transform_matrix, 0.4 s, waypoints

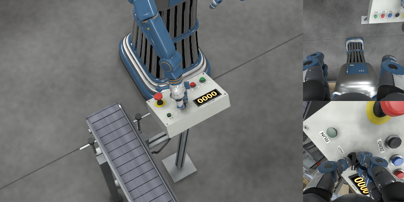R 642 -300 120, 46 0 -89, -77 50 -40, 7, tips 0 -16 116, 15 14 119, -15 14 119. L 448 13 402, 0 0 -100, 0 -100 0, 115, tips 0 72 116, 15 -71 117, -15 -71 117. Camera 1276 -778 1913, -36 19 -91, 48 88 -1
right matrix: -0.444 -0.767 0.464 0.642 -0.865 0.501 0.001 -0.300 -0.233 -0.401 -0.886 0.120; gripper: 0.007; thumb: 0.000 -0.016 0.116; index: 0.015 0.014 0.119; middle: -0.015 0.014 0.119
left matrix: 1.000 0.000 -0.001 0.448 0.000 -1.000 0.000 0.013 -0.001 0.000 -1.000 0.402; gripper: 0.115; thumb: 0.000 0.072 0.116; index: 0.015 -0.071 0.117; middle: -0.015 -0.071 0.117

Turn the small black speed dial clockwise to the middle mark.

right matrix: -0.459 -0.759 0.462 0.642 -0.855 0.519 0.004 -0.299 -0.243 -0.393 -0.887 0.120; gripper: 0.000; thumb: 0.000 -0.005 0.111; index: 0.015 0.003 0.114; middle: -0.015 0.002 0.114
left matrix: 1.000 0.000 0.000 0.447 0.000 -1.000 0.000 0.013 0.000 0.000 -1.000 0.402
